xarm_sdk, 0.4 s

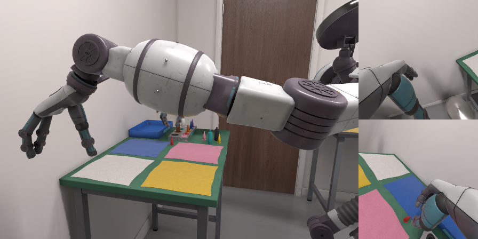R 884 -120 120, -1 0 -100, 94 35 -1, 28, tips 22 34 154, 30 82 154, 6 82 155. L 954 610 216, 0 0 -100, -98 -20 0, 119, tips 21 13 152, 30 -130 154, 6 -130 154. Base. Camera 535 1078 413, 25 -95 -21, -97 -25 0
right.set_servo_cartesian([883.6, -120.4, 120.1, -179.6, -0.5, 110.2])
right.set_gripper_position(200)
right.move_thumb(21.8, 33.6, 153.6)
right.move_index(30.4, 81.7, 154.4)
right.move_middle(5.9, 82.3, 154.9)
left.set_servo_cartesian([954.1, 610.0, 215.7, 179.9, 0.1, -78.5])
left.set_gripper_position(850)
left.move_thumb(21.4, 13.5, 151.9)
left.move_index(29.9, -129.6, 153.6)
left.move_middle(5.8, -130.1, 154.5)
base.move(0.0, 0.0, 0.0)

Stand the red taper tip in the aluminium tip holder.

right.set_servo_cartesian([884.1, -116.4, 92.4, -179.8, -0.8, 110.6])
right.set_gripper_position(199)
right.move_thumb(22.0, 33.5, 153.6)
right.move_middle(5.9, 82.0, 154.9)
left.set_servo_cartesian([954.3, 609.7, 215.7, 179.9, 0.1, -78.5])
base.move(0.0, -0.1, 0.0)
